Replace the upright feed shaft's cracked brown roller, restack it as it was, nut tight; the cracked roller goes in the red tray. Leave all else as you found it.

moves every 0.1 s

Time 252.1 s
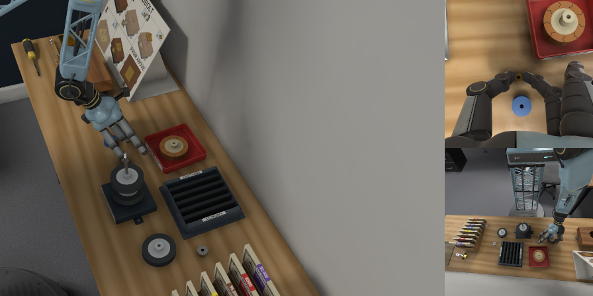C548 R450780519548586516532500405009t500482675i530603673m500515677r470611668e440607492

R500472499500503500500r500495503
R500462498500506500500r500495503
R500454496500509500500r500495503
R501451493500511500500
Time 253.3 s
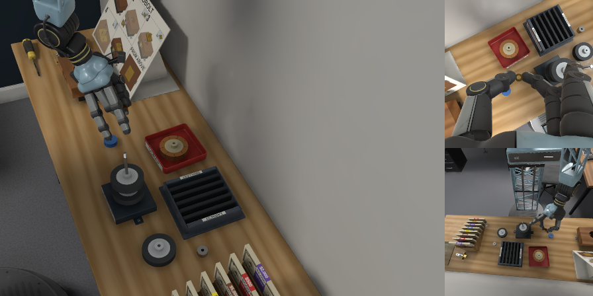C548 R453730495552585495490500400009t500482675i530602674m500515677r470600674e423558472

R508484452499513500500
R508487451500512500500
R507489451500512500500
R507489451499512499500
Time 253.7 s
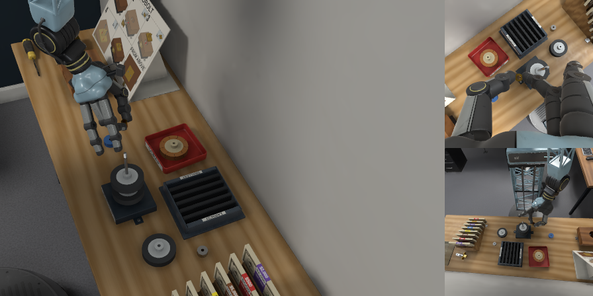C548 R455724475550585486473501404009t500482675i530602674m500515677r470600674e423551462

R507494455499511499500
R506501461499510500500
R504509474500508500500
R502513487500505500500
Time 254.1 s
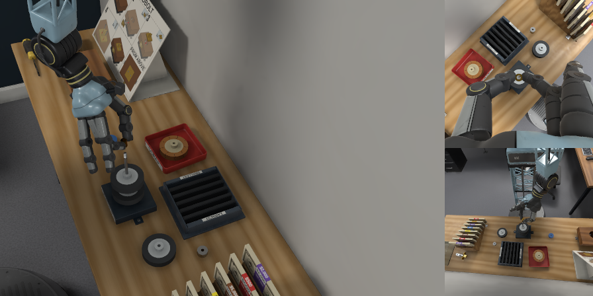C548 R457724458548585479459500409009t500482675i530602674m500515677r470600674e426550456

R501510496
R500504499499501500500
hold
hold
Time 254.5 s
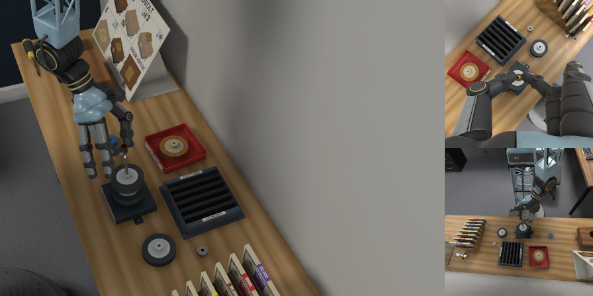C548 R457727457548585477457500410009t500482675i530602674m500515677r470600674e429553457

R501502501
R501504501
R500504501
R500504500
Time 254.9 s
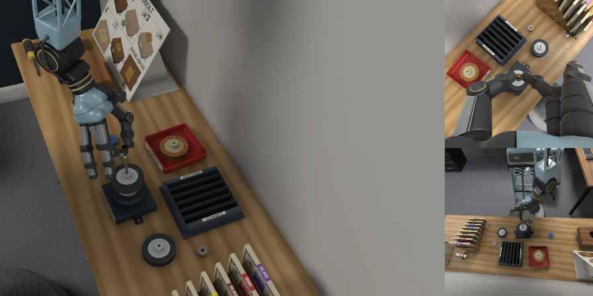C548 R458728457548585477457500410009t500482675i530602674m500515677r470600674e430554458

R500505500
R500506500
R500504500
hold
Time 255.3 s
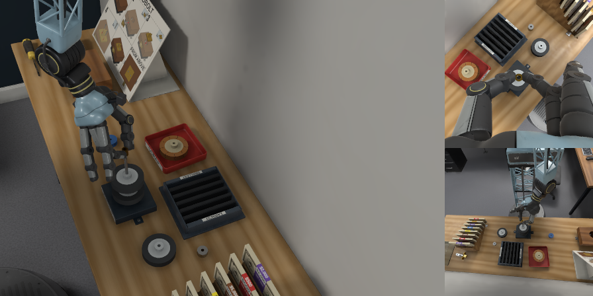C548 R458730458548585477457500410009t500482675i530602674m500515677r470600674e431556458

hold
R500507500
R500515500
R500522500
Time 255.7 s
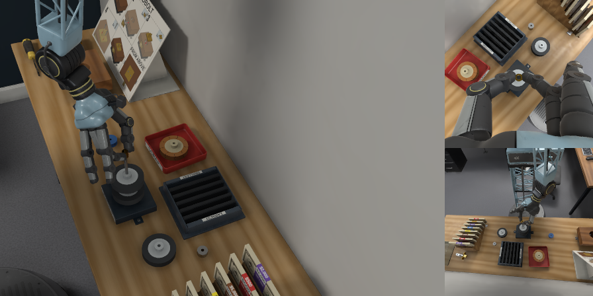C548 R457733458548585477457500410009t500482675i530602674m500515677r470600674e434559460

R500526500
R500528500
R500527500
R500522500
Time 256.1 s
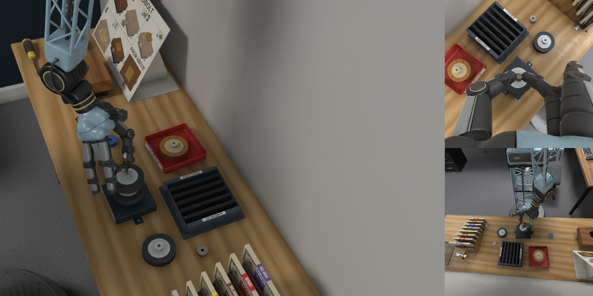C548 R457743457547585477457499410009t500482675i530602674m500515677r470600674e441571464

R500517500
R500510500
hold
hold
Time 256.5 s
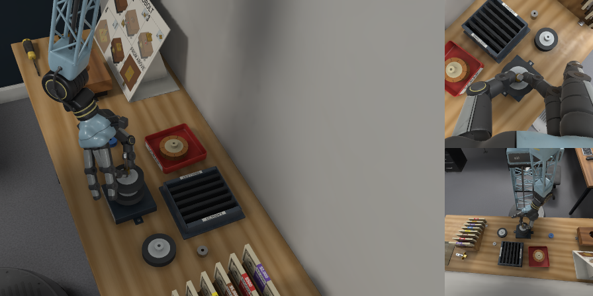C548 R457749457548585477457499410009t500482675i530602674m500515677r470600674e444576465

hold
R500501500t500507497i500505497m500488495r500499500
Rt500502499i500502499m500496499
R500501500t500499500i500501500m500501500r500501500
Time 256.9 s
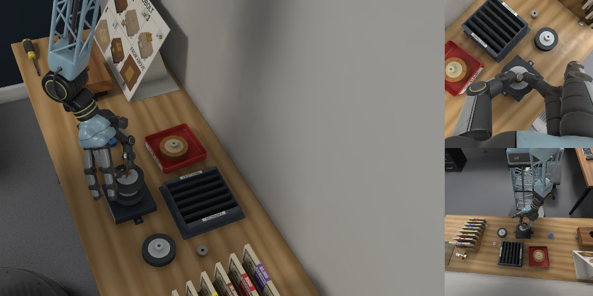C548 R457749457548585477457499410010t500482675i530602674m500515677r470599675e444576465

Rr500501500
Rt500499500
R500499500t500499500i500499501m500501500
R500494500t500496500i500503498m500504500r500504497
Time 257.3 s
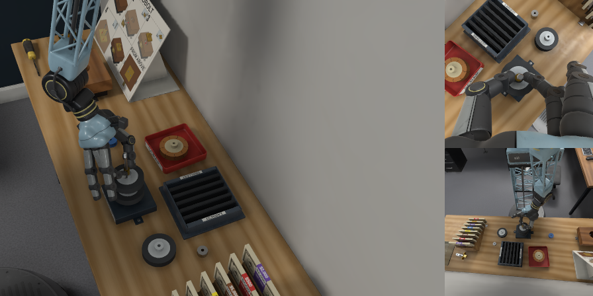C548 R457749458548585477457500410013t500481675i530602674m500517678r470600675e444576465

R500488500t500491500i500510494m500508500r500511493
R500482500t500489500i500513491m500511500r500517489
R500476499t500487500i500518487m500512500r500516489
R499470499t500487500i500513490m500512500r500513490
